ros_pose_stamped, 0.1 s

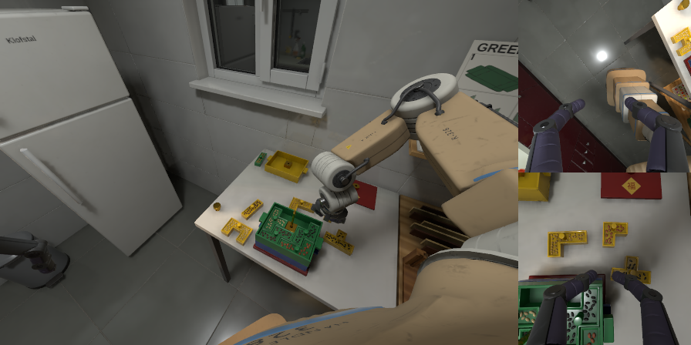R 314 -408 926, 22 -34 -91, -84 -54 0, 21, tips 0 -19 146, 0 19 146. L 341 265 1165, 0 0 -100, 0 -100 0, 59, tips 0 38 146, 0 -38 146. Base. Head -26 43. Camera 91 -36 1478, 66 -32 -68, -44 -90 0
right_pose: {position: {x: 0.3138, y: -0.4084, z: 0.9263}, orientation: {x: 0.859, y: -0.468, z: 0.182, w: 0.101}}
right_gripper: {position: 0.0214}
right_thumb: {thumb_x: 0.0000, thumb_y: -0.0192, thumb_z: 0.1462}
right_index: {index_x: 0.0000, index_y: 0.0188, index_z: 0.1463}
left_pose: {position: {x: 0.3410, y: 0.2646, z: 1.1654}, orientation: {x: -1.000, y: 0.000, z: 0.001, w: 0.001}}
left_gripper: {position: 0.0594}
left_thumb: {thumb_x: 0.0000, thumb_y: 0.0385, thumb_z: 0.1457}
left_index: {index_x: 0.0000, index_y: -0.0375, index_z: 0.1464}
base: {forward: 0.0000, left: 0.0000, turn_left: 0.000}
head: {pan: -0.450, tilt: 0.750}

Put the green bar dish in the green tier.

right_pose: {position: {x: 0.3130, y: -0.4086, z: 0.9268}, orientation: {x: 0.859, y: -0.468, z: 0.182, w: 0.101}}
right_gripper: {position: 0.0217}
right_index: {index_x: 0.0000, index_y: 0.0195, index_z: 0.1470}
left_pose: {position: {x: 0.3406, y: 0.2645, z: 1.1656}, orientation: {x: -1.000, y: 0.000, z: 0.001, w: 0.001}}
left_gripper: {position: 0.0598}
left_thumb: {thumb_x: 0.0000, thumb_y: 0.0387, thumb_z: 0.1458}
left_index: {index_x: 0.0000, index_y: -0.0376, index_z: 0.1465}
base: {forward: 0.0003, left: -0.0002, turn_left: 0.001}
